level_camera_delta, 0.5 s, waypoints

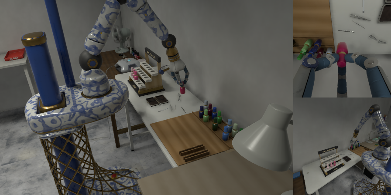R 142 592 1285, 24 97 7, 19 -12 98, 13, tips 0 -15 146, 12 7 146, -12 7 146. Base. Camera 778, -4 46 89, 100 9 0

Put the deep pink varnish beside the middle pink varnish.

R381499665499500503487t500511494i486492492m514491491 B500500500
